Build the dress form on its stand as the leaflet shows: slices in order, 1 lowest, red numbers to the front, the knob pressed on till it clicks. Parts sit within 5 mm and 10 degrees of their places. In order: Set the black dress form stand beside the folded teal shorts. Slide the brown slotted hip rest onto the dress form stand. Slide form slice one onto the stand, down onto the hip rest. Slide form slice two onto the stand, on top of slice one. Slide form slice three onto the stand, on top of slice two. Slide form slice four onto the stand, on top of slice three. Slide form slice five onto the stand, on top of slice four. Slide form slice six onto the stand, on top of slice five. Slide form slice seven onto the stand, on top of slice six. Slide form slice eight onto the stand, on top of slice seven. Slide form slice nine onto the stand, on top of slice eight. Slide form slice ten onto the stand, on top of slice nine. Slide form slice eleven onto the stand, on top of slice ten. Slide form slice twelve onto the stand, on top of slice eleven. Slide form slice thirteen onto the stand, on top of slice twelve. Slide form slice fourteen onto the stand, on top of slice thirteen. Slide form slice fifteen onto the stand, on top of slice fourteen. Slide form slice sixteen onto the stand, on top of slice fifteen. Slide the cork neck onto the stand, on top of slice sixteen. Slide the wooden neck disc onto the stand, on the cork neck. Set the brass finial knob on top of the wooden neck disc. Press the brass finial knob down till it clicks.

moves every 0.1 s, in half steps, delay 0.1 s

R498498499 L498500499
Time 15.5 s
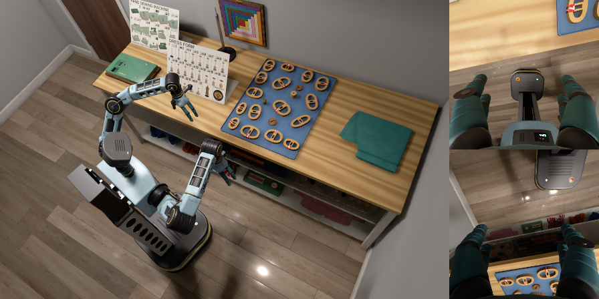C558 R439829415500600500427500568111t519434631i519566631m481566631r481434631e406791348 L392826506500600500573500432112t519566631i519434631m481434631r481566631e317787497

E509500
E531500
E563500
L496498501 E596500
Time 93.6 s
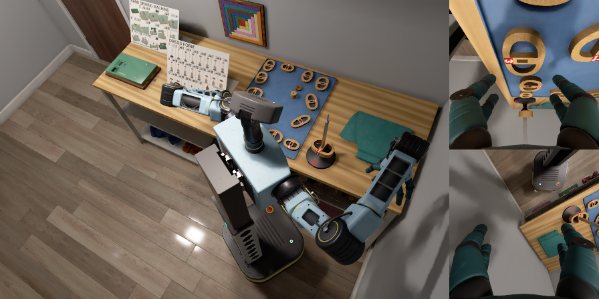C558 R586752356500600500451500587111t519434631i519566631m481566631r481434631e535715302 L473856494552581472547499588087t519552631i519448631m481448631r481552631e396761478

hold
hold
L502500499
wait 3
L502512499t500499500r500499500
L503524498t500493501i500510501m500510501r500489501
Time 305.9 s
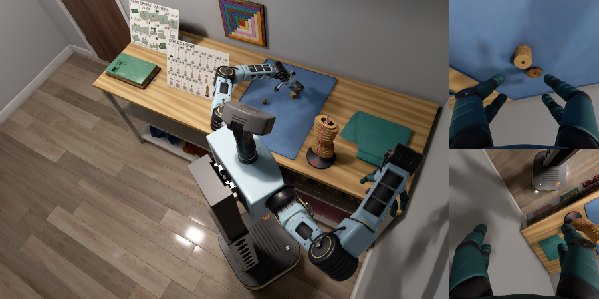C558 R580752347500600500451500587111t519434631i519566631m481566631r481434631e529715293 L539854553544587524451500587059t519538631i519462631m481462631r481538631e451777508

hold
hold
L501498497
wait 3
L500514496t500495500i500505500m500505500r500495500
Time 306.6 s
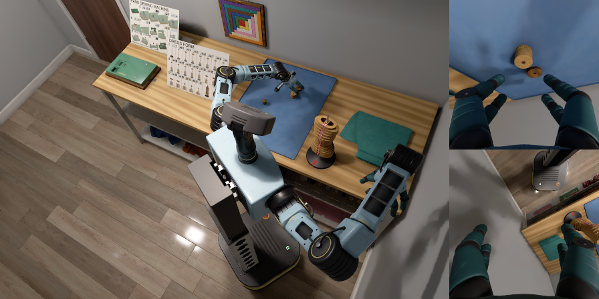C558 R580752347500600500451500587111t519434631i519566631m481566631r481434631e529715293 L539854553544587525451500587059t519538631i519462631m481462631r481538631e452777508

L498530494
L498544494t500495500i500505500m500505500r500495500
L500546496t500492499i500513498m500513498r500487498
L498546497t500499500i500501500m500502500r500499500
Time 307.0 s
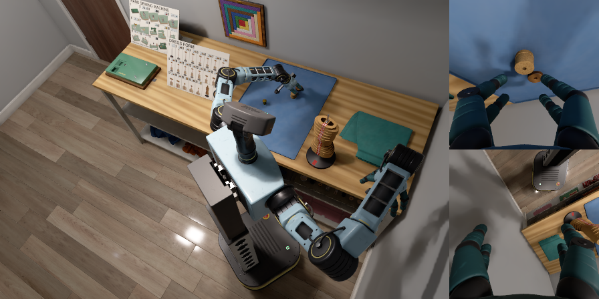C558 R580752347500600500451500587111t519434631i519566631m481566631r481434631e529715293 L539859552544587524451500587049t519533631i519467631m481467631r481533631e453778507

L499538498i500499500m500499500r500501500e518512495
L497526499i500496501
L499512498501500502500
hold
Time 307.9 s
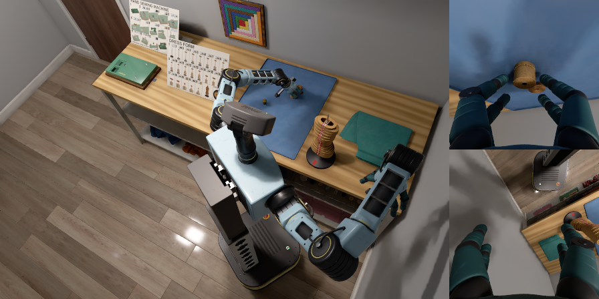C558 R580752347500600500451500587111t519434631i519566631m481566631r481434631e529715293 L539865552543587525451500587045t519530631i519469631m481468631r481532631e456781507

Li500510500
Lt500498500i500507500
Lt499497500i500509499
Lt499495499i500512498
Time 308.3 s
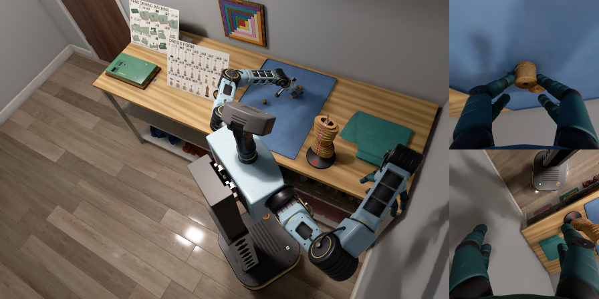C558 R580752347500600500451500587111t519434631i519566631m481566631r481434631e529715293 L539865552543587525451500587028t519524632i519480632m481468631r481532631e456781507

Lt499493498i500514496
Lt500491497i500515495
Lt500490497i500515494
Lt501488496
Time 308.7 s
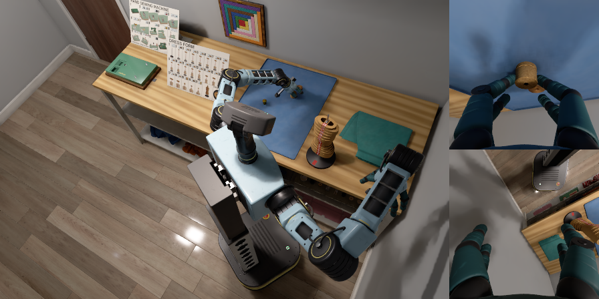C558 R580752347500600500451500587111t519434631i519566631m481566631r481434631e529715293 L539865552543587525451500587026t518524631i519482632m481468631r481532631e456781507

hold
hold
L499474498
L500448496
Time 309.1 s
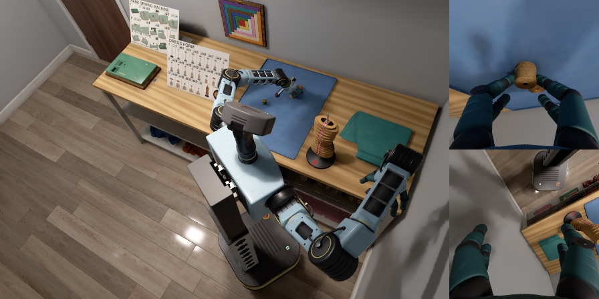C558 R580752347500600500451500587111t519434631i519566631m481566631r481434631e529715293 L539865552543587525451500587026t519523631i519481632m481468631r481532631e456781507

L502416484500504500500
L506396468499510498500
L511390443499518498500
L515390419500526500500
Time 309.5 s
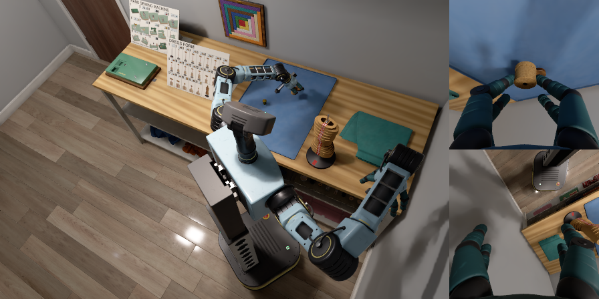C558 R580752347500600500451500587111t519434631i519566631m481566631r481434631e529715293 L540853549544587523453500588026t519523631i519481632m481468631r481532631e452776508

L519392404500530500500
L520394397500532500500
L520394394500534500500
L522394393498534501500
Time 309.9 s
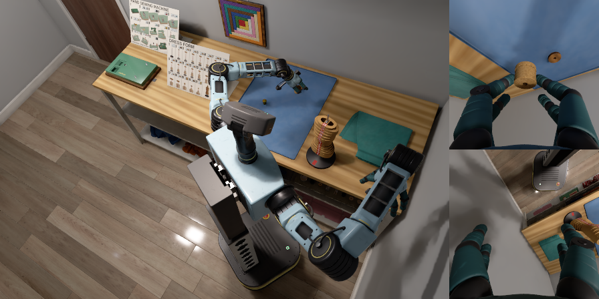C558 R580752347500600500451500587111t519434631i519566631m481566631r481434631e529715293 L543836534547587517467500595026t519523630i519481632m481468631r481532631e445771508

L522394393498534501500
L522394393497534499500
L522394393499534498500e509474503
L521394392499534498500
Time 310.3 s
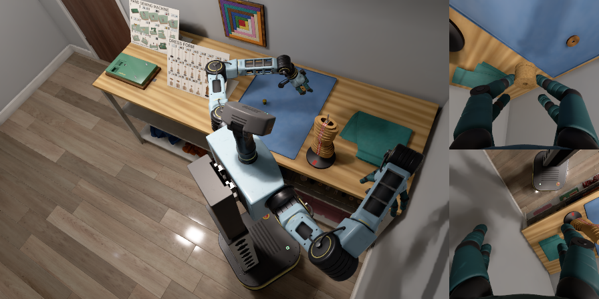C558 R580752347500600500451500587111t519434631i519566631m481566631r481434631e529715293 L547819518549587508485500599026t519523630i519481632m481468631r481532631e443767508

L521396392500534500500
L521396392500534500500
L521396392498534501500
L522394393498534501500
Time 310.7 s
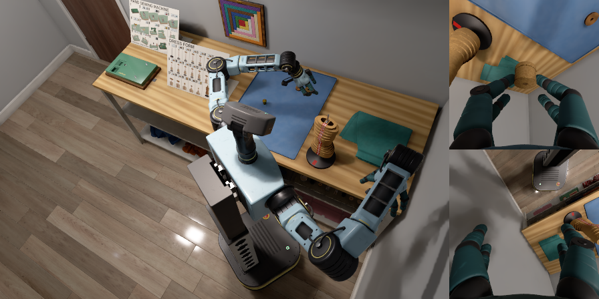C558 R580752347500600500451500587111t519434631i519566631m481566631r481434631e529715293 L551802501550586499503499600026t519523630i519481632m481468631r481532631e447763509

L522394393498534501500
L522394393500534500500
L522396393499534498500e566460491
L522398393499534498500e570456486
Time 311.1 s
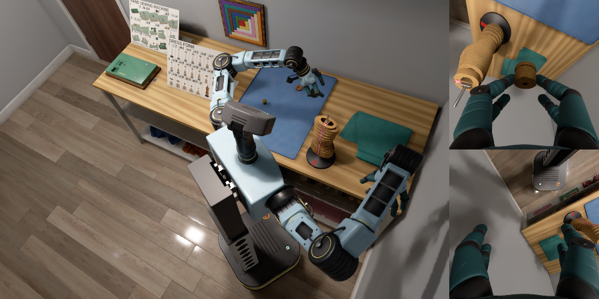C558 R580753347500600500451500587111t519434631i519566631m481566631r481434631e529715293 L555786484549587490521500598026t519523630i519481632m481468631r481532631e455759509

L521410389499534498500
L521426382500534500500
L522454379500532500500
L521480382500528500500
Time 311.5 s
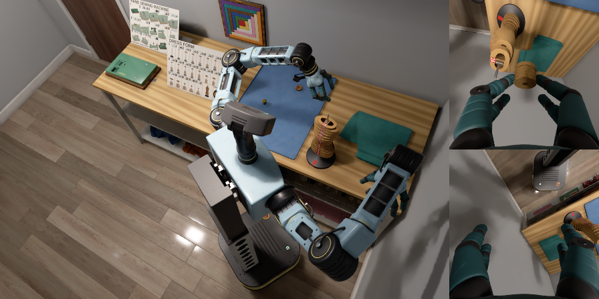C558 R580753347500600500451500587111t519434631i519566631m481566631r481434631e529715293 L559772466546587481539500592026t519523630i519481632m481468631r481532631e467752506

L516498399499522498500
L511504424497516499500
L504504455497510499500
L499502477
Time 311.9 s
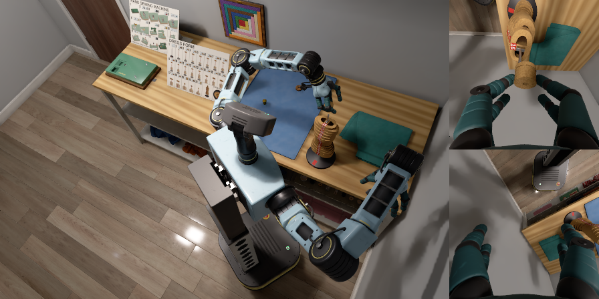C558 R580753347500600500451500587111t519434631i519566631m481566631r481434631e529715293 L562771450543587475550500587026t519523630i519481632m481468631r481532631e477750503

L497500492
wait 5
L497500502
hold
hold
hold
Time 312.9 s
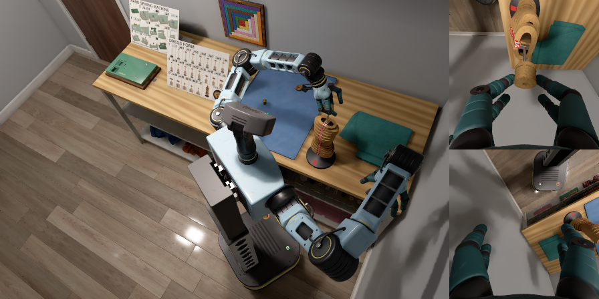C558 R580753347500600500451500587111t519434631i519566631m481566631r481434631e529715293 L562771448543586474551500586026t519523630i519481632m481468631r481532631e478750502

L496514500497500499500
L494526499496500500500
L494532499
L496530500496500500500
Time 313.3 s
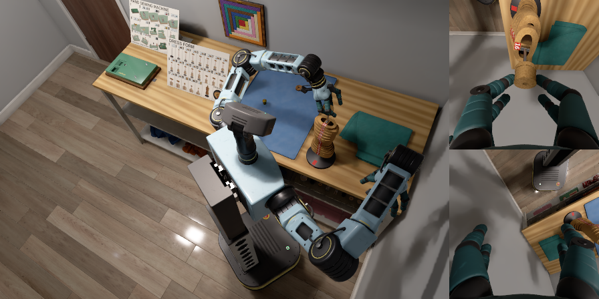C558 R580753347500600500451500587111t519434631i519566631m481566631r481434631e529715293 L562774448543586473551502586026t519523630i519481632m481468631r481532631e478751503

L496526500
L496522500
L497520499
L497518499
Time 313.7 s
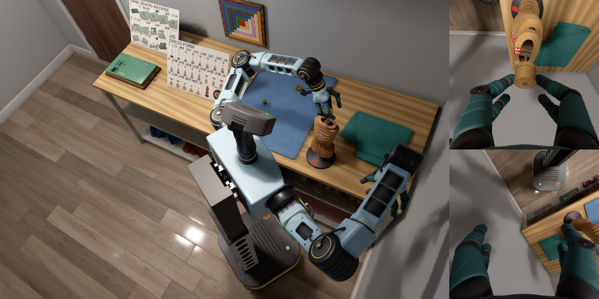C558 R580753347500600500451500587111t519434631i519566631m481566631r481434631e529715293 L562778448543586472551503586026t519523630i519481632m481468631r481532631e477754503

L497512499
hold
hold
L496500500
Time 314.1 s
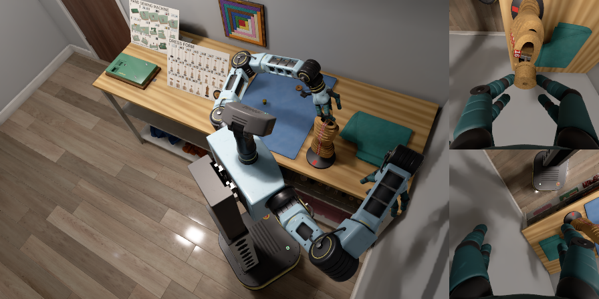C558 R580753347500600500451500587111t519434631i519566631m481566631r481434631e529715293 L562780448543586472551503586026t519523630i519481632m481468631r481532631e476755504

hold
hold
L496512500
L496522500
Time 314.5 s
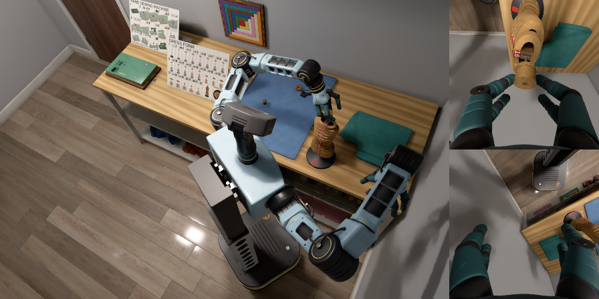C558 R580753347500600500451500587111t519434631i519566631m481566631r481434631e529715293 L562780448543586472551503586026t519523630i519481632m481468631r481532631e476755504

L496534500
L496536500
L497536502
L496532500
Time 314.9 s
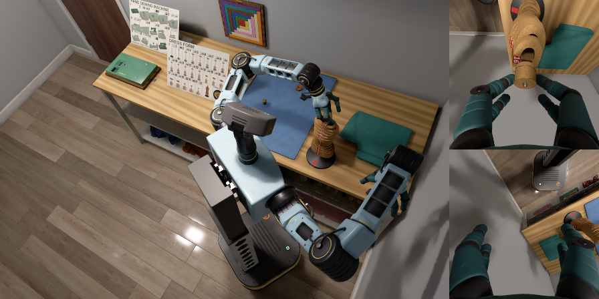C558 R580753347500600500451500587111t519434631i519566631m481566631r481434631e529715293 L562785448543586472551503586026t519523630i519481632m481468631r481532631e476757504

L496522500
hold
hold
hold
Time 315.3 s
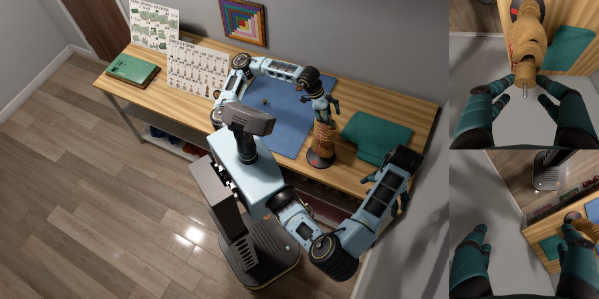C558 R580753347500600500451500587111t519434631i519566631m481566631r481434631e529715293 L562789448543586472551503586026t519523630i519481632m481468631r481532631e475758505

hold
Lt500502502i500501500m500498501r500502501
Lt500512503i500489502m500490502r500510502
Lt500527503i500471502m500478502r500522502
Lt500536500i500459500m500471500r500529500
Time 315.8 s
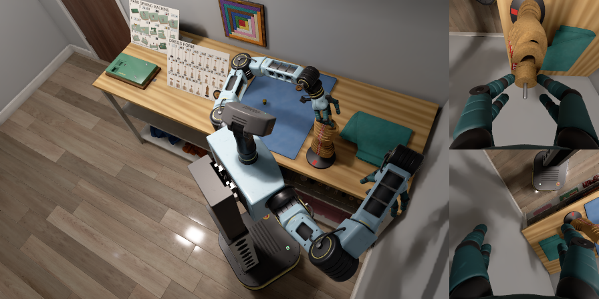C558 R580753347500600500451500587111t519434631i519566631m481566631r481434631e529715293 L561789448543586472551503586038t519530633i519476633m481463632r481537632e475758505

Lt500530497i500463497m500474498r500525498
Lt500518497
hold
Lm500497499
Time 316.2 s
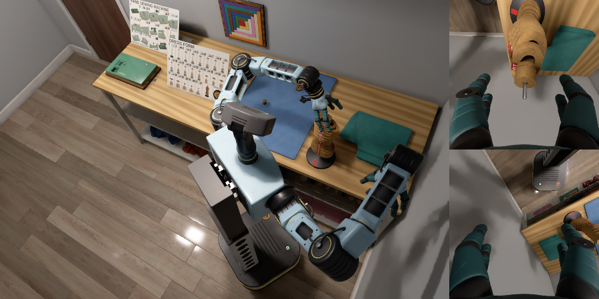C558 R580753347500600500451500587111t519434631i519566631m481566631r481434631e529715293 L561789448543586472551503586111t519565632i519437632m481435632r481564631e475758505

hold
L497490499t500488500i500511500m500512500r500488500
L497476499e502486499
L497458499t500490500i500511500m500511500r500489500e501476497
L499444498t500490499i500509499m500510499r500490499e504470495
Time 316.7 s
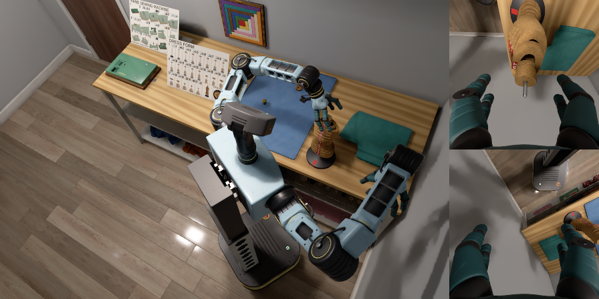C558 R580753347500600500451500587111t519434631i519566631m481566631r481434631e529715293 L561788448543586471551503586098t519557632i519442632m481442632r481557632e475758505

L499442498t500490499i500510499m500510499r500489498e506474494
L499446498t500490495i500510497m500511496r500489494e508482495
L497462499t500487487i500511490m500512489r500486487e507488496
L497478499t500484482i500515484m500517482r500484483
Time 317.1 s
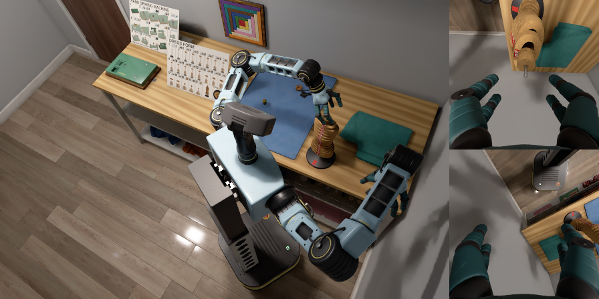C558 R580753347500600500451500587111t519434631i519566631m481566631r481434631e529715293 L562779448543586472551503586075t519545630i519454631m481454630r481544630e476753504

Lt500486485i500515483m500514484r500487485
Lt500491490i500512487m500511488r500491489
Lt500497496i500505494m500504495r500496495
Lt500499498i500503496m500503497
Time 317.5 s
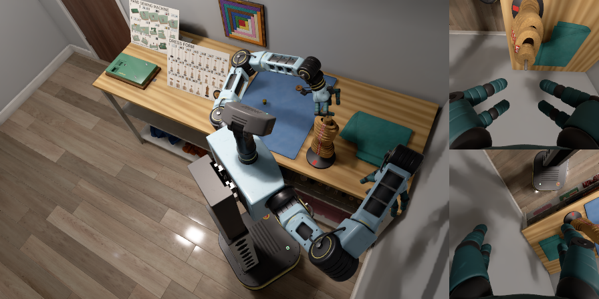C558 R580753347500600500451500587111t519434631i519566631m481566631r481434631e529715293 L562776448543586472551503586040t519527612i519471614m481471613r481528613e477752503

Lt500498499i500503499m500503499r500497499 B500500499
Lt500499500i500502499m500501499r500499500 B500502492
Lt500501500i500501499r500500499 B501504480
Lt500501500 B501507465
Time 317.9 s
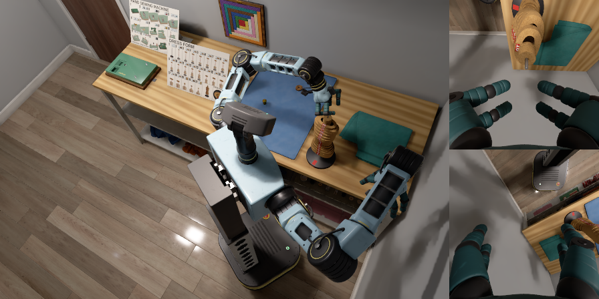C558 R579753345500600500452500588111t519434631i519566631m481566631r481434631e528715293 L563776447542586471552503585034t519525610i519474611m481474611r481525611e478752503

B501510452
B502513442
B503515434
B503516429
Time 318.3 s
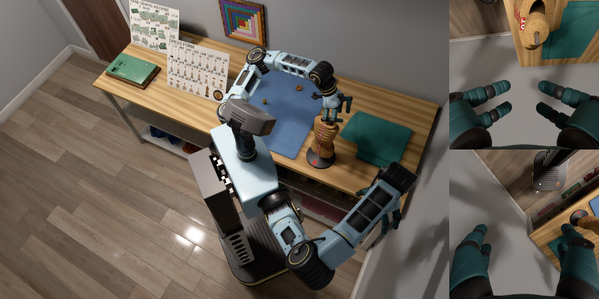C558 R571753333500600500466500594111t519434631i519566631m481566631r481434631e514715289 L570776436537586465565503576035t519526610i519474610m481474611r481526610e493752505

B502516427
B502515428
B503514433
B503512441
